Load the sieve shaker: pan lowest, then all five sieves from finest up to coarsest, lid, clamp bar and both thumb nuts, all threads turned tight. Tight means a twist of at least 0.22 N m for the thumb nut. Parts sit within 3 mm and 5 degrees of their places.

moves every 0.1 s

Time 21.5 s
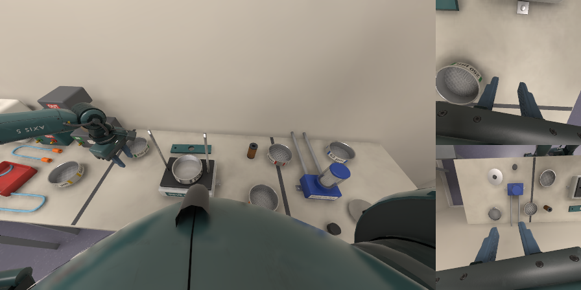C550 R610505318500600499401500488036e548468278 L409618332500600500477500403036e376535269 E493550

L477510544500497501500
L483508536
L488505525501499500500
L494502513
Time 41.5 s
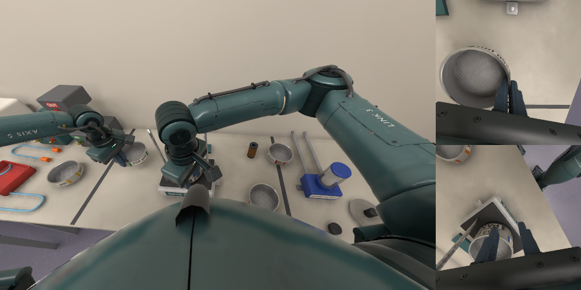C550 R484597296499600501455500411036e553541320 L412615323499600500471500404004e374534266 E493550

R549510495 L523477456500505499500e488489475
R549514506 L524477457500506500500
R547515515499499499500 L526476458499506500500
R546514522 L529476460499505500500
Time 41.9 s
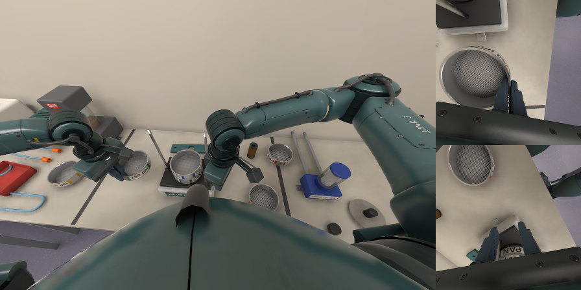C550 R505604300500600500455500411036e575543317 L423605304499600501463500407004e370531256 E493550

R544513526 L533477464499505500500
R543512527 L538477468499506500500
R543513528 L542477475500506500500e511484523
R542513529 L546478483500505499500e521480535
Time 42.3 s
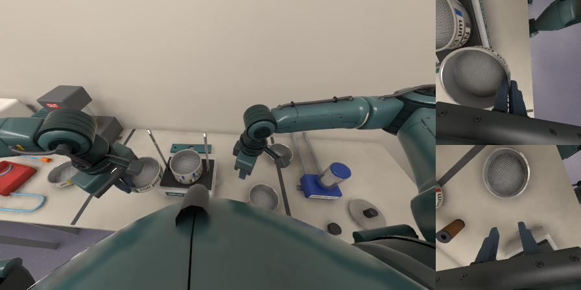C550 R524609312500600500455500411036e596544308 L441595291499600501455500411004e372527260 E493550

R543512528 L549480494499503499500e531480545
R543513528 L550483508e537481548
R543513527 L545485521500500500500
R542513527 L537487533
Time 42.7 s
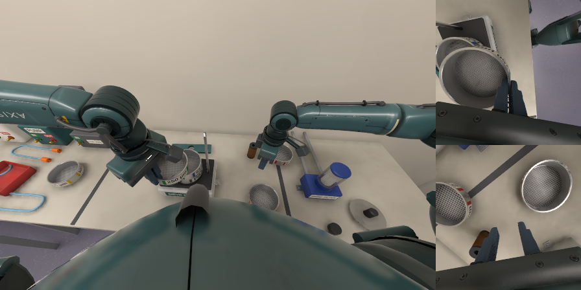C550 R541614323500600500455500411036e610544298 L459588294499600500453499412004e387518280 E493550

R542513527 L525489535501499499500
R542513527 L513493529501498499500
R536510524 L505496519
R527507518 L501498511
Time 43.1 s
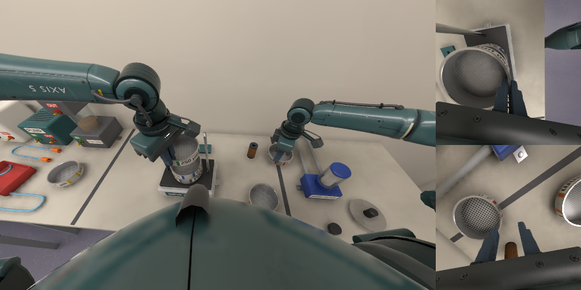C550 R560620335500600500455500411036e616545290 L466585307500600500455500411004e395517287 E493550

R516505510 L500498505
R506502504 L500499502
Re500496501
hold
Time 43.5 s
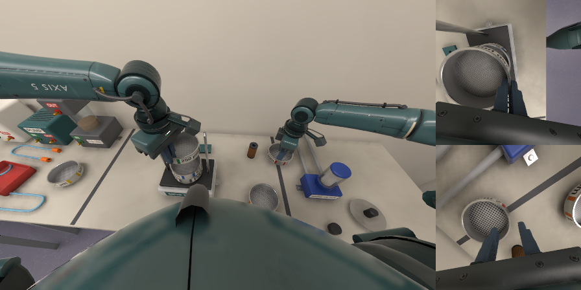C550 R563621337500600500455500411036e617544290 L466584308500600500455500411004e396517287 E493550

hold
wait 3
R499500499
hold
hold
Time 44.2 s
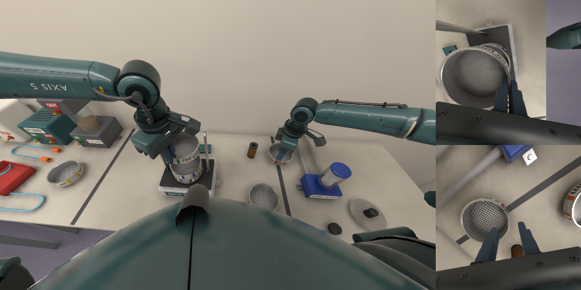C550 R563621337500600500455500411036e617544290 L466584308500600500455500411004e396517287 E493550

hold
L499509499
L499518498
L499524498e500508503
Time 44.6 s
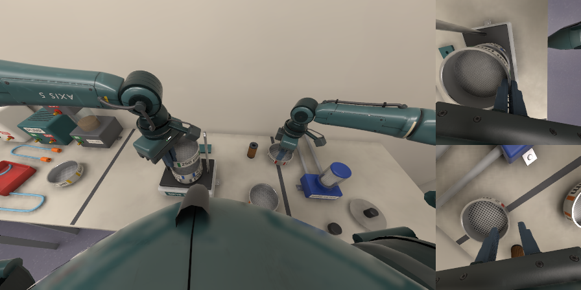C550 R563621337500600500455500411036e617544290 L466590307500600500455500411004e395519288 E493550

L500525499
L500520500
L500514500
L500509500
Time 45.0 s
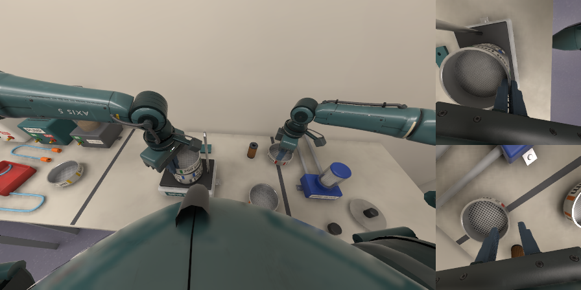C550 R563621337500600500455500411036e617544290 L466598307500600500455500411004e396523289 E493550

L500508500
hold
hold
hold
L499502499499500501520
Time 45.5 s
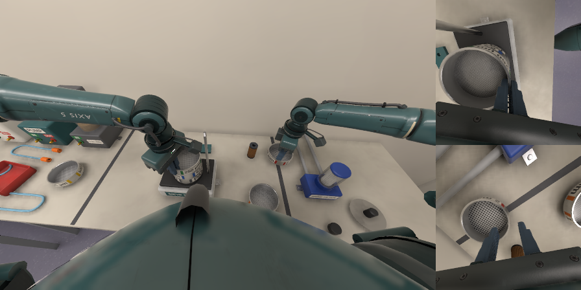C550 R563621337500600500455500411036e617544290 L466599308500600501455501411004e396524290 E493550

hold
hold
L500500500
hold
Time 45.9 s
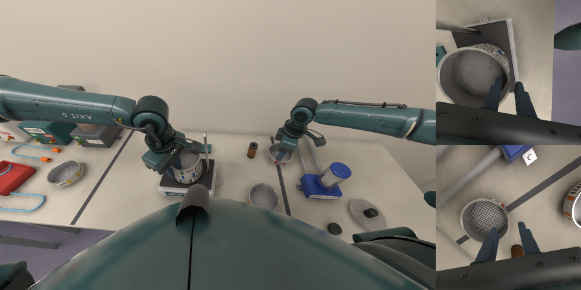C550 R563621337500600500455500411036e617544290 L466600307499600500455500411024e396524290 E493550

hold
L500494500
L500485500
L497479497
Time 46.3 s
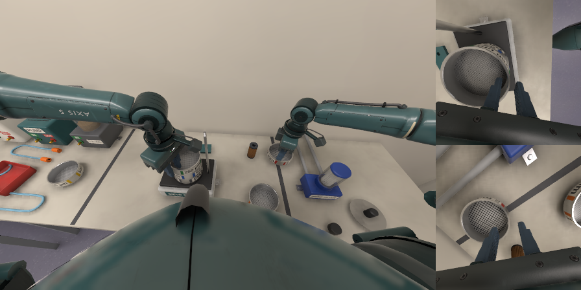C550 R563621337500600500455500411036e617544290 L466597307499600500455500411024e396523289 E493550

L492477490
L481483483500500499512
L468494477e468497469
L457503479
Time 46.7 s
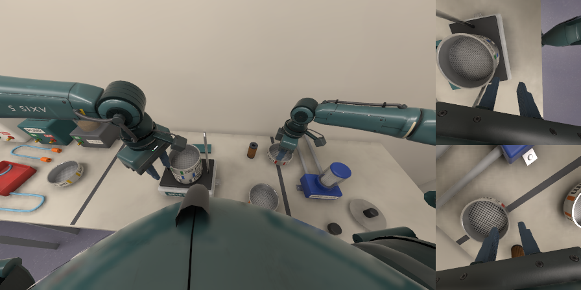C550 R563621337500600500455500411036e617544290 L457590300500600501455501411036e387520280 E493550

L452508489
L450511498
L450513504
L450513507
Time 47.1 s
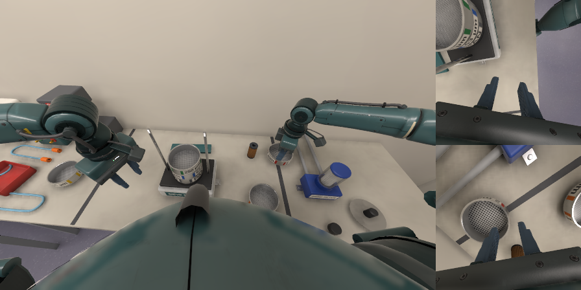C550 R563621337500600500455500411036e617544290 L436594298500600501455501411036e372526260 E493550

L450513507
L451514507
L451514507e492507471
L451513507500499500500
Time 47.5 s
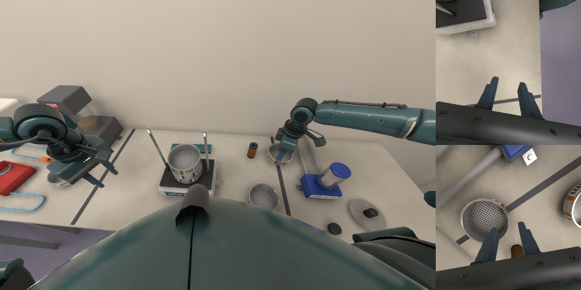C550 R563621337500600500455500411036e617544290 L413601301500600500455500411036e366532245 E493550

L451513507
L450514506
L450513506
L451513507
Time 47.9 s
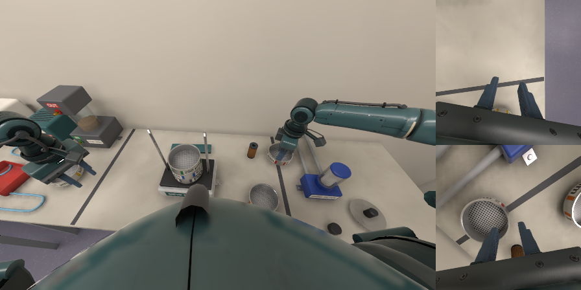C550 R563621337500600500455500411036e617544290 L394606304501600500456500410036e365535236 E493550

L451513507
L450513508
L450513508
L451513508
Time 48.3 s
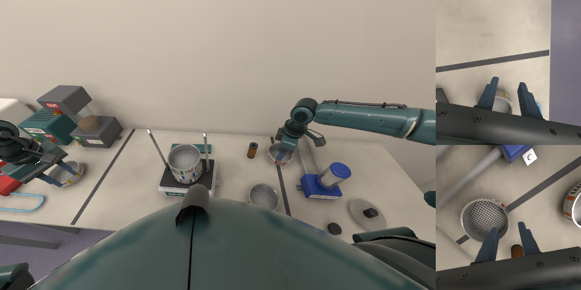C550 R563621337500600500455500411036e617544290 L369612307500600500456500410036e365536236 E493550

L451513507e503499513
L451513507e504499518
L451513508e504502521
L458511507e504504521
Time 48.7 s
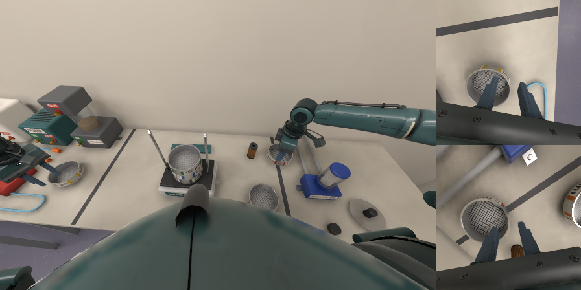C550 R563621337500600500455500411036e617544290 L347619310501600500456500410036e366537243 E493550

L469508505
L481505503
L492502501
hold
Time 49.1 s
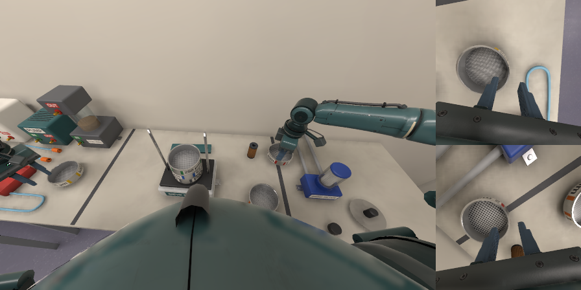C550 R563621337500600500455500411036e617544290 L338621312501600500456500410036e367538249 E493550

hold
hold
L500506501500500501500
L500512501
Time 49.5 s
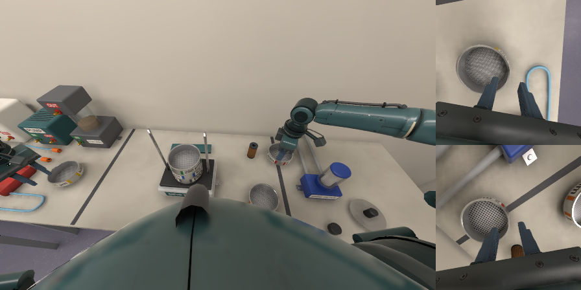C550 R563621337500600500455500411036e617544290 L338622312500600500456500410036e367538249 E493550

L500519500
L500522500
L500519500
L500514501
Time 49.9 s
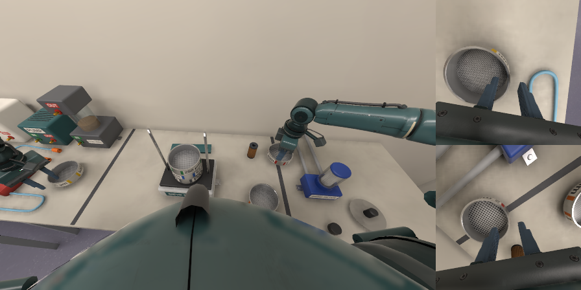C550 R563621337500600500455500411036e617544290 L338630312499600500456500410036e368542252 E493550

L500507500
L500502500
L500500500
L500500500500501500464
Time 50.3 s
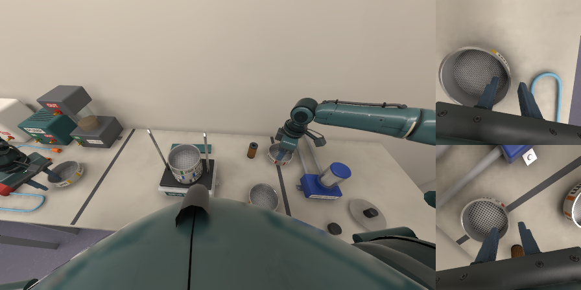C550 R563621337500600500455500411036e617544290 L338632312499600500456500410036e369543253 E493550

hold
hold
hold
hold
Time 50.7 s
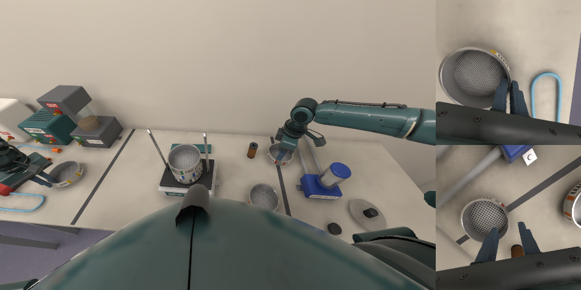C550 R563621337500600500455500411036e617544290 L338632312499600500455500411004e369543253 E493550

hold
hold
hold
L503492499
L509482498
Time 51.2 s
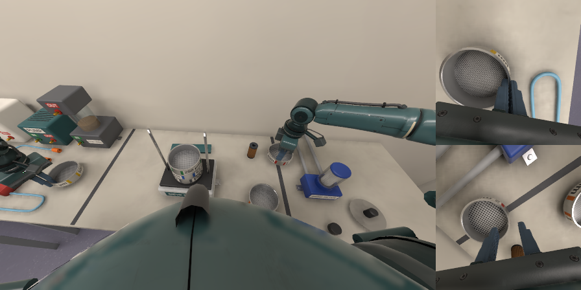C550 R563621337500600500455500411036e617544290 L338631312499600500455500411003e368542252 E493550

L525477495
L539475492
L546476491500501500500
L549477491500502499500
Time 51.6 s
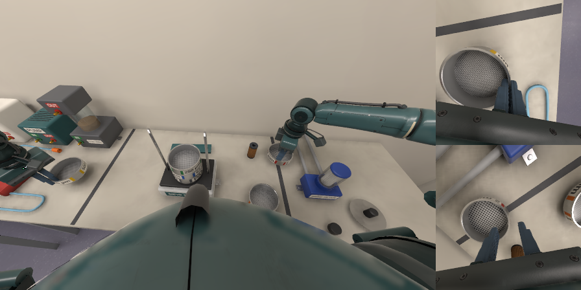C550 R563621337500600500455500411036e617544290 L353620309498600500454499411003e365537241 E493550

L549478491
L549478491500501499500
L549477492
L549477492500501499500
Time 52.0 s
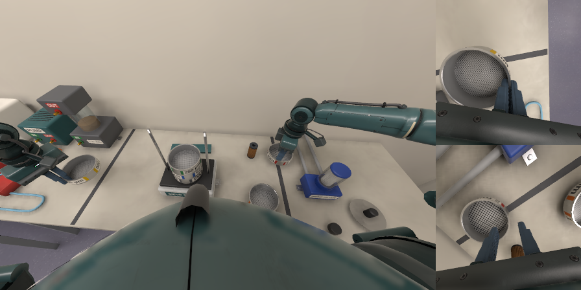C550 R563621337500600500455500411036e617544290 L375610305499600500453500412003e364536233 E493550

L548477491500502499500
Re501500500 L548477491e500493504
L549477491499501500500
L549477490499502500500
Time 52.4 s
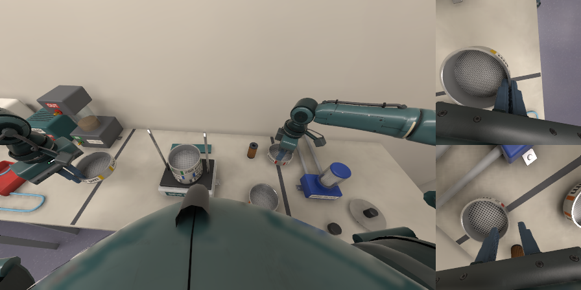C550 R563621337500600500455500411036e617544290 L396600301499600501451500413003e365534234 E493550

L548478488
L548478487500501499500
L548478487500501499500
L548479487500501499500e507483526
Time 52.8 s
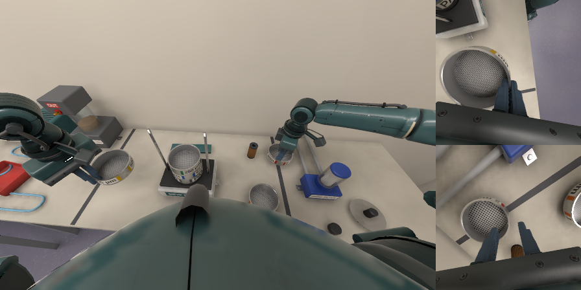C550 R563621337500600500455500411036e617544290 L418591295499600500449500414003e366530242 E493550

L548480487
L549481488500501499500
L551483491
L551484495500500500500
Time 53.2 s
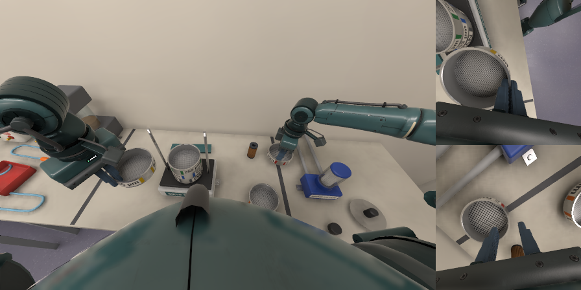C550 R563621337500600500455500411036e617544290 L439582290499600501448500415003e372521258 E493550

L552487503500499500500e535474550
L551491513500498499500e542477548
L543494526500497499500e539486540
L534497536500496499500e533495532
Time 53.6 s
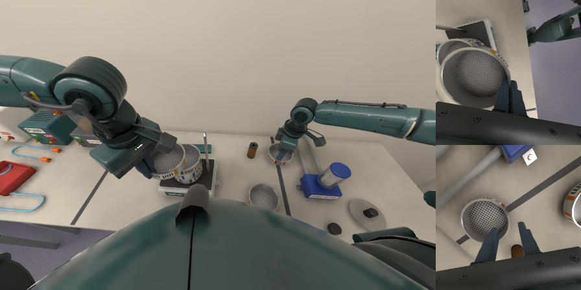C550 R563621337500600500455500411036e616544290 L460578295498600500450499413003e389511279 E493550

L521499534500496499500e523499521
L510499526501497499500
L503499517501498499500
L501499509
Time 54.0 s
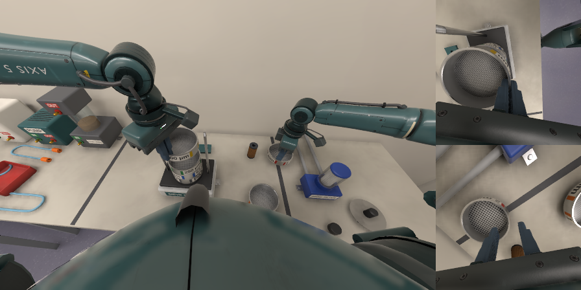C550 R563621337500600500455500411036e617544290 L466578306499600500454499411003e396511285 E493550

hold
L500500502
L500500501
hold
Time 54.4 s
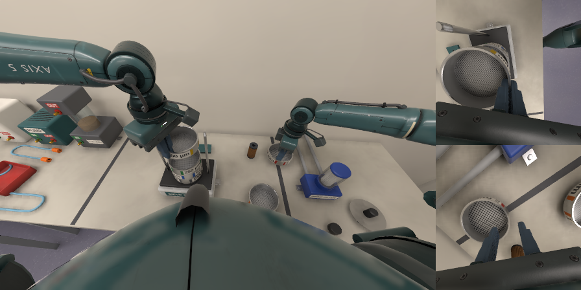C550 R563621337500600500455500411036e617544290 L466578307499600500454500411003e396512286 E493550

L500501500
L500508500
L499516500
L499522500
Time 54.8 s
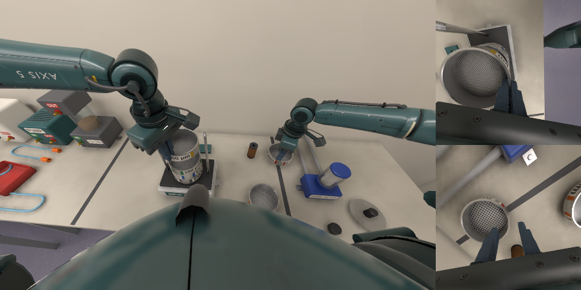C550 R563621337500600500455500411036e617544290 L466581308499600500454500411003e396513286 E493550

L499524500
L500519500
L500512500
L500509500
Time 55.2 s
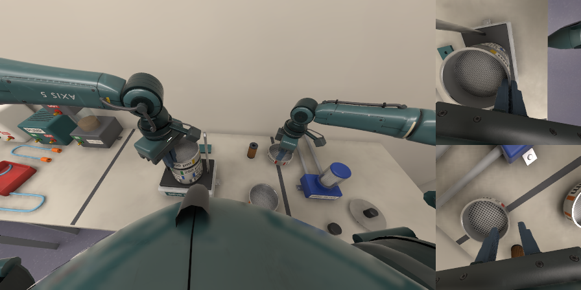C550 R563621337500600500455500411036e617544290 L466589308499600500454499411003e396518288 E493550

L500508500
hold
L500502499
hold
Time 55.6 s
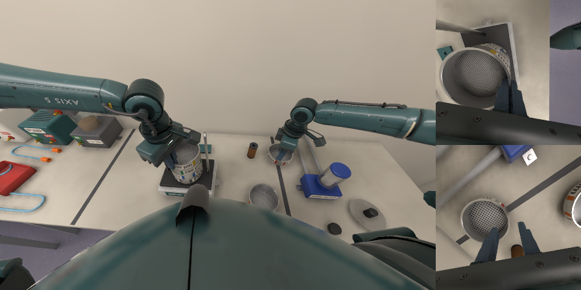C550 R563621337500600500455500411036e617544290 L466592308500600501455501411003e396519288 E493550

hold
L499501500499500501521
hold
L500501500
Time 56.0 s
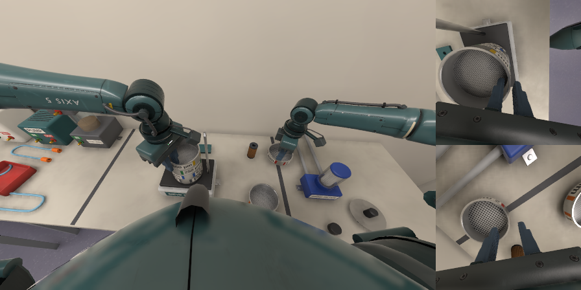C550 R563621337500600500455500411036e617544290 L466592308500600500455500411021e396519288 E493550

hold
L500498500
L500489500e499491497
L501479499e501487496
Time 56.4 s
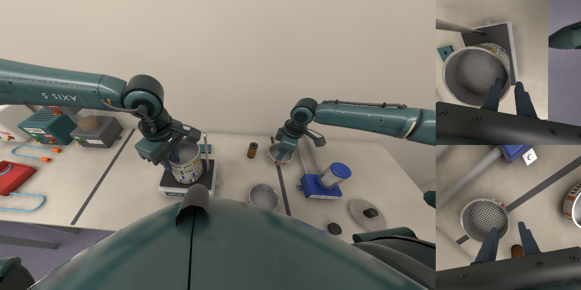C550 R563621337500600500455500411036e617544290 L466589308499600500455500411024e396517288 E493550

L509475493e504484498
L519478485500500500512
L531490478
L540503474500499500500
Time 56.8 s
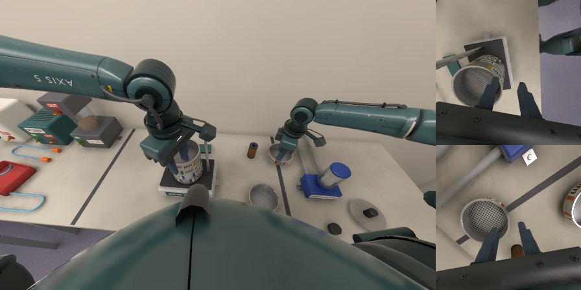C550 R563621337500600500455500411036e617544290 L477582300499600500455500411036e402511290 E493550

L544514475
L545522481
L545528486
L544531490501500499500e551514517
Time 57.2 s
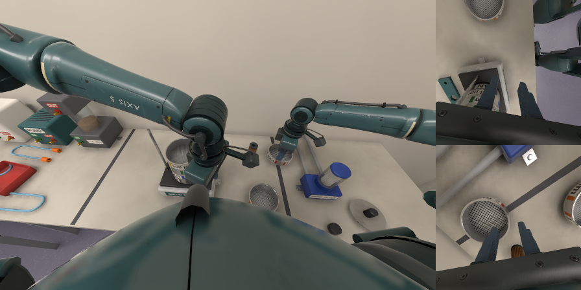C550 R563621337500600500455500411036e617544290 L497593292499600500455500411036e423514300 E493550

L543533492e549517513
L543533493e549520509
L543533494e550522505
L543532495
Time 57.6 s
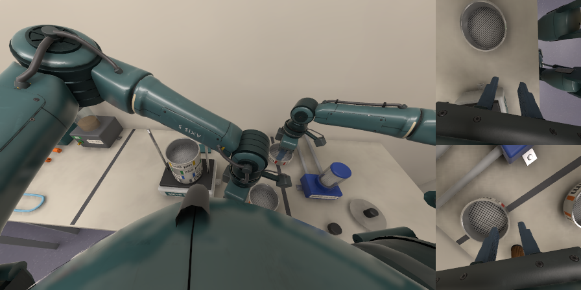C550 R563621337500600500455500411036e617544290 L516607289499600500455500411036e446523304 E493550

L543532494
L542530494e542533495
L533524495e529533495
Re500500500 L523516497e516529496
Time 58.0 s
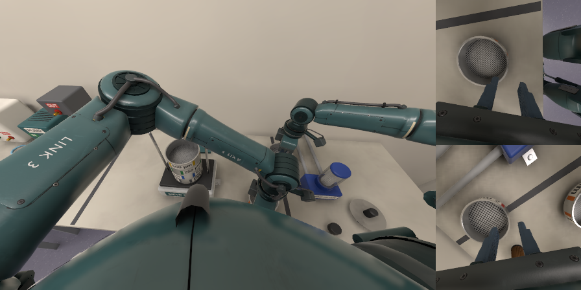C550 R563621337500600500455500411036e616544290 L531618287499600500456500410036e463536303 E493550

L511508499e506516498
L503502500e502506499
R500500500 Le500500500
hold
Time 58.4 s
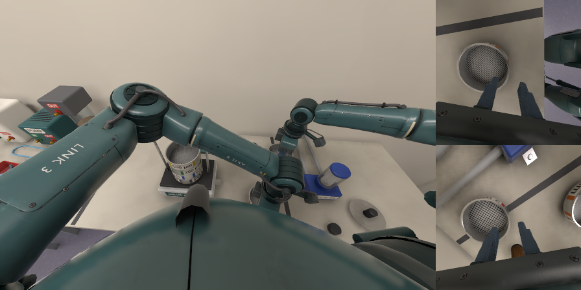C550 R563621337500600500455500411036e617543290 L534620287500600501456500410036e466540302 E493550

hold
hold
hold
L501507500e498511500
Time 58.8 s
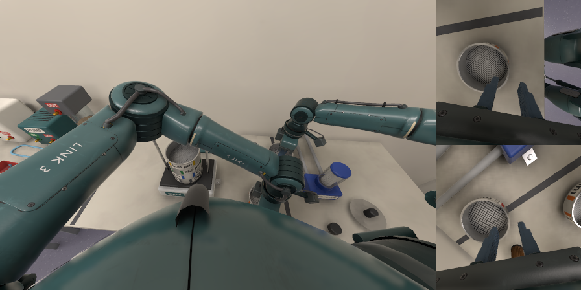C550 R563621337500600500455500411036e617544290 L534620286500600501455501410036e465540302 E493550

L502514500e497522499
L502519500e499528497
L501522500e498529496
L501521500e497528495
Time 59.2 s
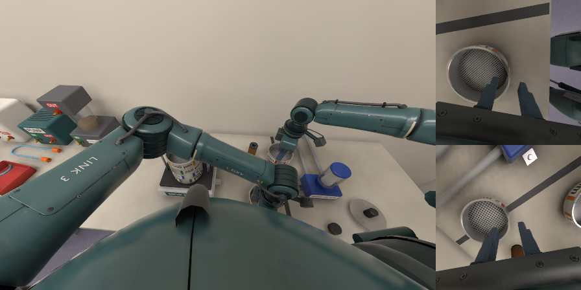C550 R563621337500600500455500411036e617544290 L535629286500600500456500410036e465551301 E493550

L500515501e498524495
L500508500
L500503500500500500500
hold
L500500499500500500464
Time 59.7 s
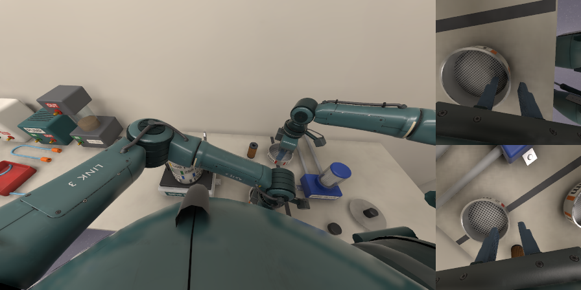C550 R563621337500600500455500411036e617544290 L535633287500600500456500410036e464558300 E493550

hold
hold
hold
hold
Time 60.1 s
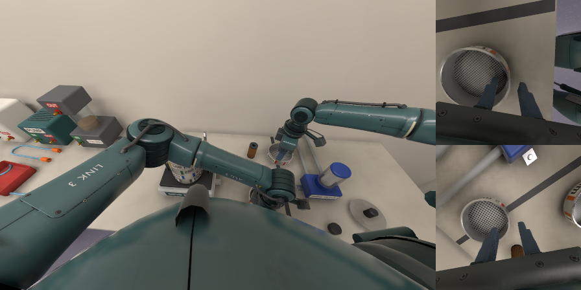C550 R563621337500600500455500411036e617544290 L535632286500600500456500410034e464558300 E493550

hold
hold
hold
hold
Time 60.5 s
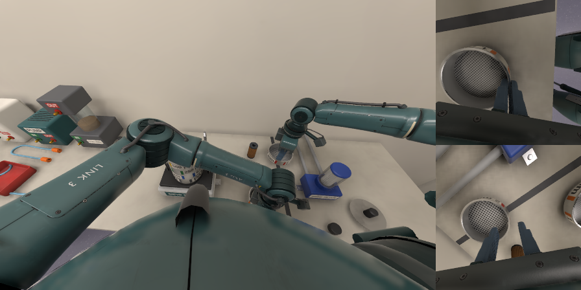C550 R563621337500600500455500411036e617544290 L535632287500600501456500410004e464558300 E493550

hold
hold
hold
L499491500
L497480500
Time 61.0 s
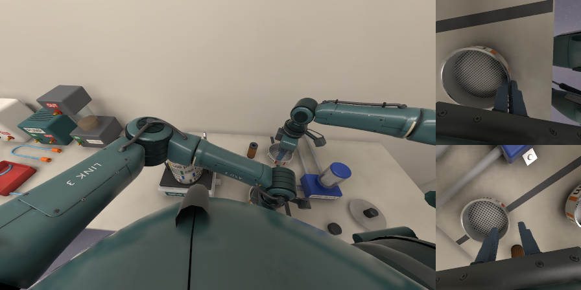C550 R563621337500600500455500411036e617544290 L534630286500600500456500410004e464557300 E493550

L489468499
L481459497
L474457497
L470458497
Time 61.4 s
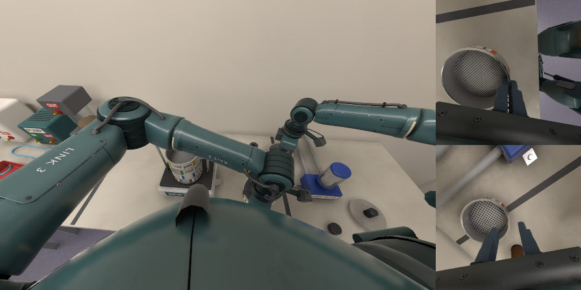C550 R563621337500600500455500411036e617544290 L525612285500600501456501410004e455548304 E493550

L468460497499500501500
L466462497
L464464498
L462466499
